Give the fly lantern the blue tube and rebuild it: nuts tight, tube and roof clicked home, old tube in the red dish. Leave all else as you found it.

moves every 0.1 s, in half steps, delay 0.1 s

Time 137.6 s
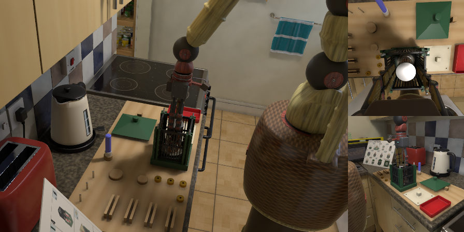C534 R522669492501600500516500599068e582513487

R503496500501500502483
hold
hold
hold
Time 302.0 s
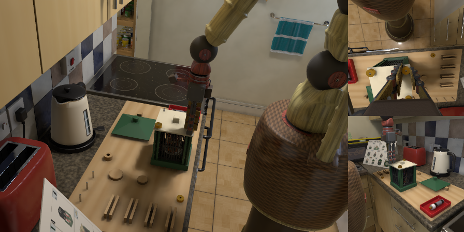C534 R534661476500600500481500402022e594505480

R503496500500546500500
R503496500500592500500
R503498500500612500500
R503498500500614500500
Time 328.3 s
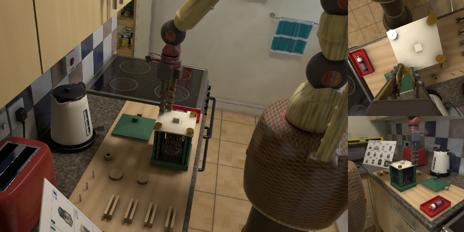C534 R511661507500600500457500410022e579512493

R504496502500546500500
R504496502500592500500
R504496502498614501500
R504496502497616500500
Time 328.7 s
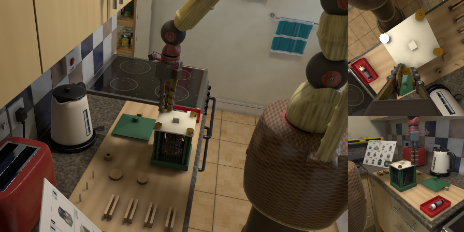C534 R511661507500600500431500427022e579512493

R504496502497616500500
R504496502498618501500
R504496502498618501500
R506496501498616501500
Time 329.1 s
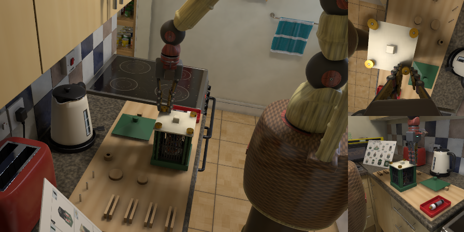C534 R510661508500600500400500502022e579512493

R506496501498616501500
R506496501498616501500
R506496501498616501500
R506496501498616501500
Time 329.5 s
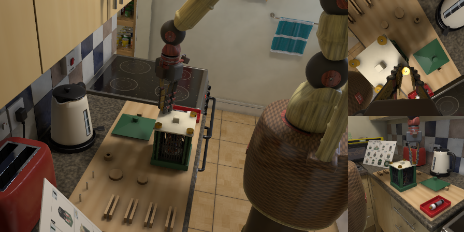C534 R510661508500600500434500575022e579512493

R504496499497618500500
R504496499497618500500
R504496499497616500500
R504496499497614500500
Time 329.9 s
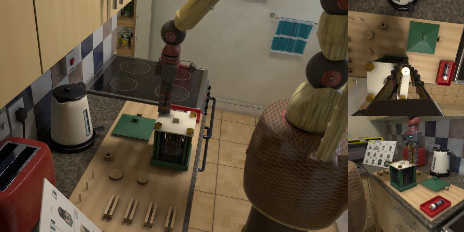C534 R511661508500600501512499599022e579512493

R504496499497616500500
R503496500496616501500
R503496500497616503500
R503496500498616501500
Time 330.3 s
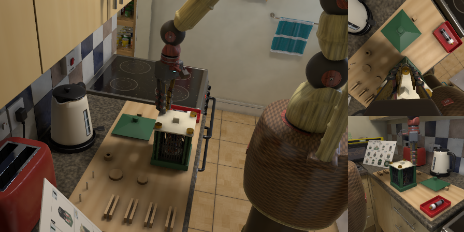C534 R511661508500600501581499558022e579512493

R503496500498616501500
R503496500498614501500
R503496500498614501500
R503496500498616501500
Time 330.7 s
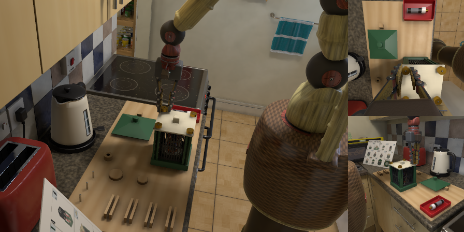C534 R511661508501600500598499479022e579512493

R503496500500616503500
R503496500500616503500
R501496502500616503500
R503496503498608501510
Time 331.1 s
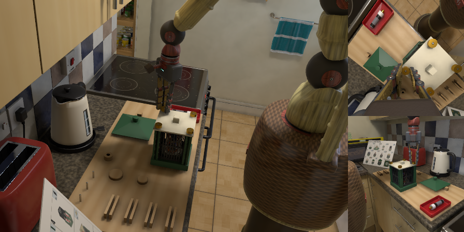C534 R511661508501600500551500414022e579512493

R503496503498572501508
R504496502501532502500
hold
R504496502500494500500
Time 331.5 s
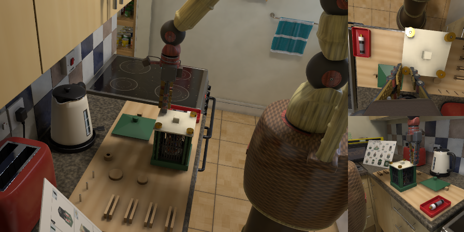C534 R511661508500600500499500400024e579512493

R503496500500454500500
R503496500500410500500
R503498500500388500500
R503498500500384500500
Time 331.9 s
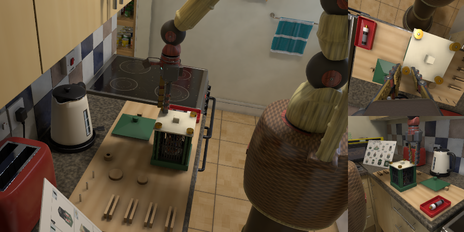C534 R511661508500600500530500405030e579512493

R503496500500384500500
R504496502500384500500
R504496502501384502500
R504498502501384502500
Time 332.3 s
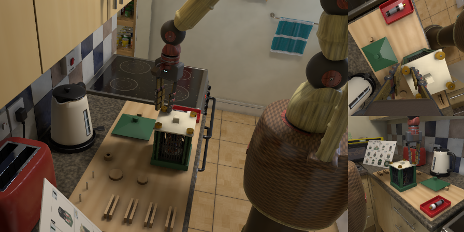C534 R511661508500600500591500458030e579512493

R503496500502384499500
R503496500502384499500
R501496502500384500500
R504498502500384500500
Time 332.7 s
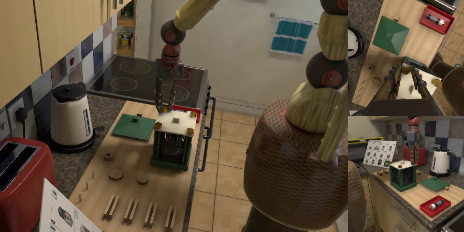C534 R511661508500600500592500539030e579512493

R504498502501384502500
R503496500501384502500
R503496500500384500500
R503496500502384499500
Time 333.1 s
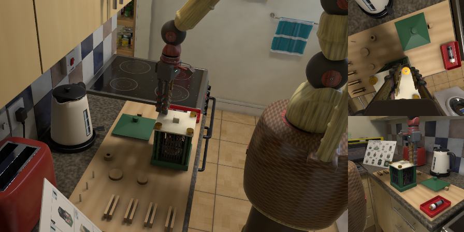C534 R511661508500600500532500595030e579512493

R504498502503384500500
R501496502501384502500
R503496500500384500500
R504496502500384500500
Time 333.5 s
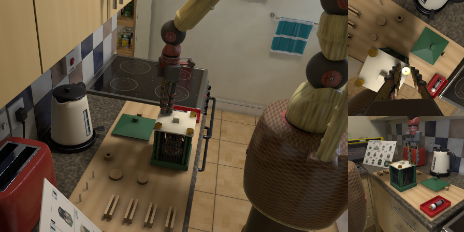C534 R511661508500600500452500587030e579512493

R504498502501384502500
R503498500501384502500
R503496500503384500500
R503496500503384500500
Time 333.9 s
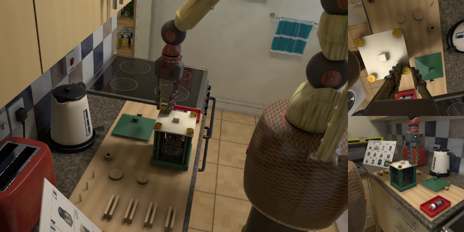C534 R511661508500600500403500523030e579512493

R503496500500384500500
R504496502500386500500
R503496503500386500500
R504498502501392502482
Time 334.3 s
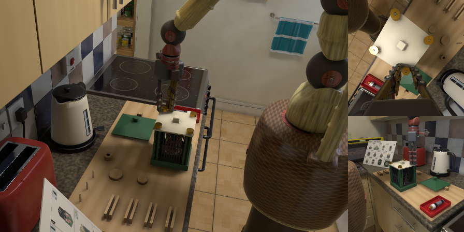C534 R511661508500600500418500443030e579512493

R503498500501430502500
R503496500500472500500
hold
R504496502500500500500
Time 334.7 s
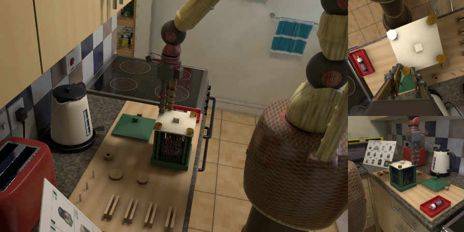C534 R511661508500600500457500410030e579512493

R504498502
hold
hold
hold
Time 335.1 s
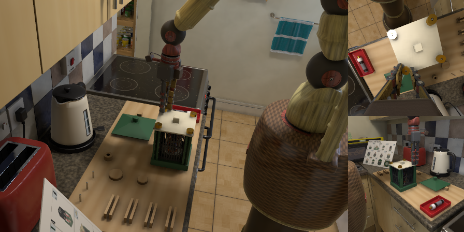C534 R511661508500600500457500410022e579512493

hold
hold
hold
R504498502500546500500
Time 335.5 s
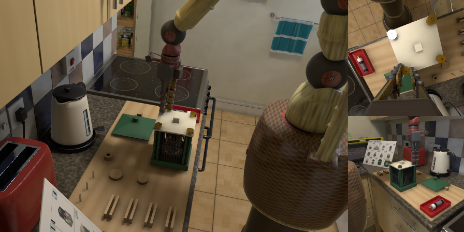C534 R511661508500600500457500410022e579512493

R504498502500592500500
R504498502500614500500
R504498502498616501500
R504498502498618501500
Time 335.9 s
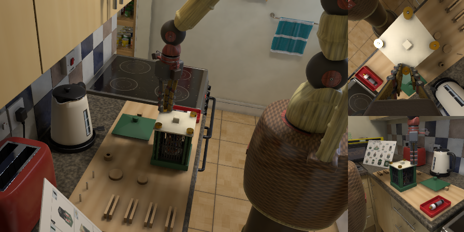C534 R511661508500600500418500443022e579512493

R504498502498618501500
R504498502498616501500
R504498502498616501500
R504498502498616501500
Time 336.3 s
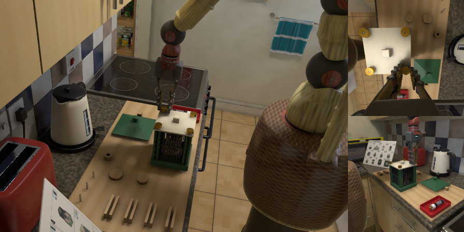C534 R511661508500600500403500522022e579512493

R504498502498618501500
R504498502497618500500
R506498501497616500500
R506498501497616500500
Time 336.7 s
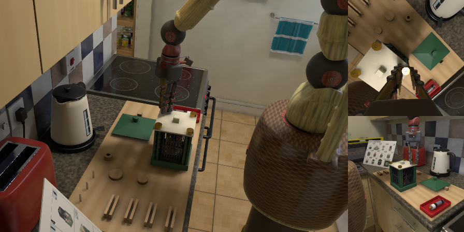C534 R511661508500600500451499587022e579512493

R506498501497616500500
R504498499498618501500
R504498499498618501500
R504498499497616503500
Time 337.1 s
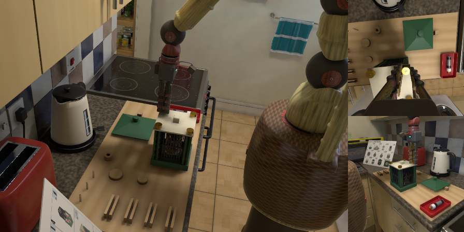C534 R511661508500600501531499595022e579512493

R503498500497616503500
R503498500497616503500
R503498500497616503500
R503498500497616503500
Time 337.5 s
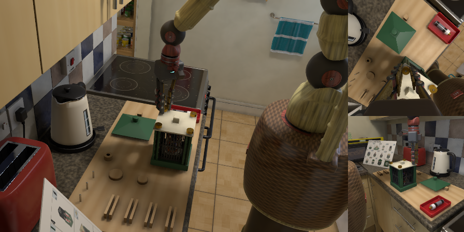C534 R511661508500600501591499541022e579512493

R503496500498616501500
R503496500498616501500
R503498500498616501500
R503498500498616501500
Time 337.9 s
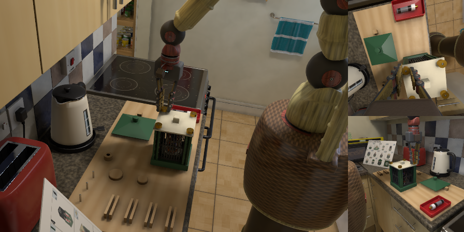C534 R511661508500600500591500460022e579513493

R503498500498616501500
R503496500498614501500
R503496500498608501510
R503496500498572501508
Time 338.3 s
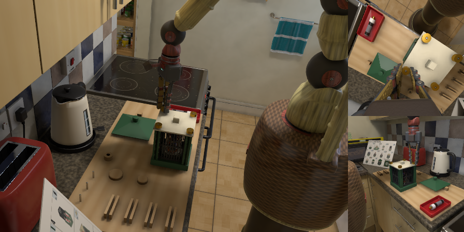C534 R511661508500600500532500405022e579513493

R503496500498532501500
hold
R503496500500494500500
R504496502500458500500
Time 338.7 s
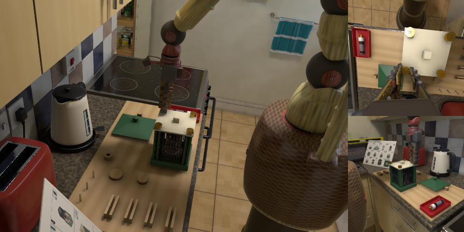C534 R511661508500600500499500400023e579512493

R504498502500418500500
R503498503500398500500
R501498502500394500500
R503496500500394500500
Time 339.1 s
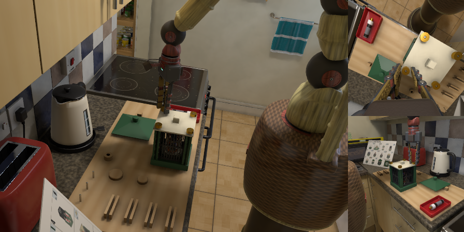C534 R511661508500600500545500411030e579513493

R503496500501392502500
R504496502501392502500
R504496502500394500500
R504496502502394499500
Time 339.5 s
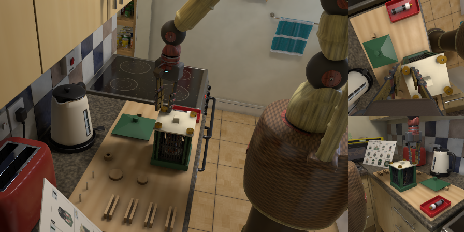C534 R511661508500600500595500468030e579512493

R503498500500392500500
R503498500500392500500
R503496500501394502500
R504496502501394502500
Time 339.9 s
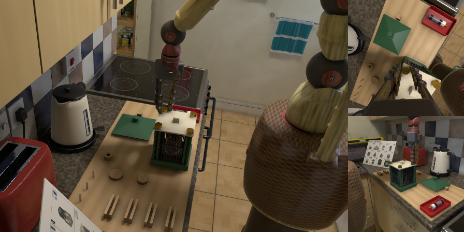C534 R511661508500600500590500543030e579513493

R504496502502394499500
R504496502502394499500
R501496502501392502500
R503498500501392502500
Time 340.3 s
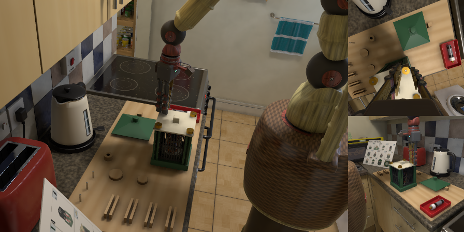C534 R511661508500600500536500593030e579513493

R503498500500400500482
R503496500500434500500
R501496502500472500500
R504496502500492500500
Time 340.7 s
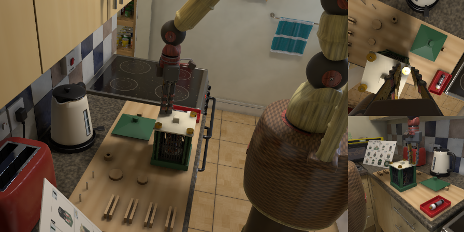C534 R511661508500600500470500596030e579513493

R504498502500504500500
R504496499500542500500
R504496499500582500500
R504496499498604501500
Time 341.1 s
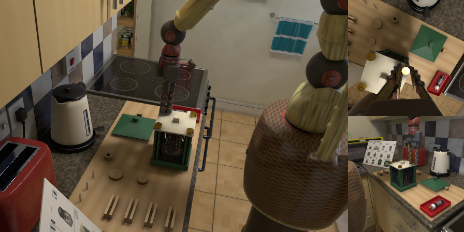C534 R511661508500600500478500598022e579512493

R504496499498610501500
R503496500498610501500
R503496500497608500500
R503496500497608500500
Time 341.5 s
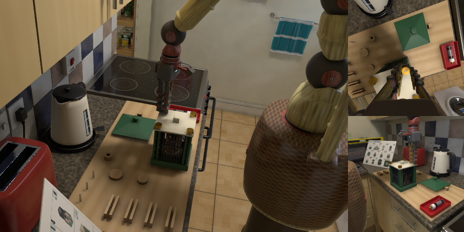C534 R511661508500600501551500586022e579512493

R503496500498608501500
R503496500498608501500
R503496500497608503500
R503496500497608503500
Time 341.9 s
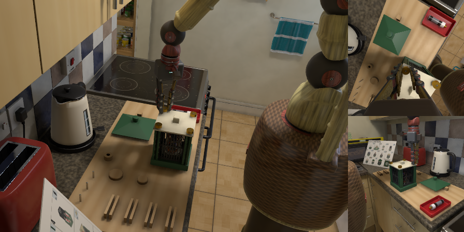C534 R511661508501600501597499525022e579513493

R503496500498608501500
R503496500498608501500
R504496502498608501500
R505496503498610501500
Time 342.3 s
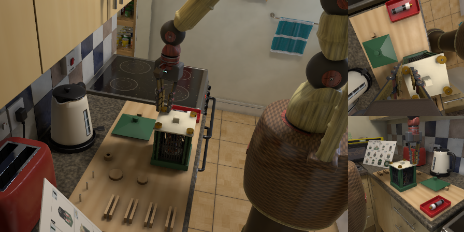C534 R511661507500600500587500451022e579513493

R505496503500610500500
R507498502500612500500
R503498500500604500500
R501496502500568500500
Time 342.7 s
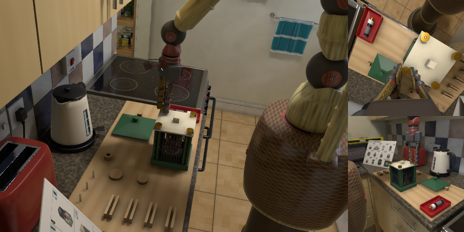C534 R511661507500600500528500404022e579512493

R504498502500528500500
hold
hold
R506496501499502498514
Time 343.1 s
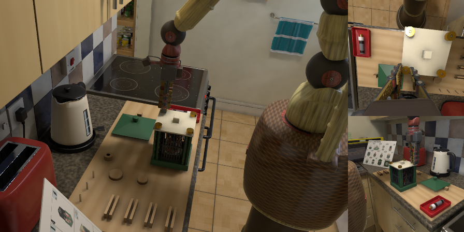C534 R510661508499600500499500400022e579512493

hold
R506496501500500500500
hold
hold
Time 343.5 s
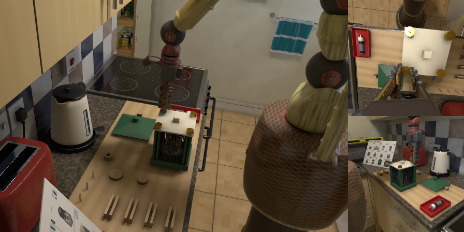C534 R510661508500600500499500400022e579512493

hold
R501498502
hold
hold
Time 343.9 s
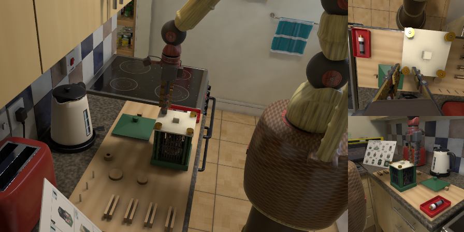C534 R511661508500600500499500400036e579512493

hold
hold
R504496502500454500500
R503496500500408500500
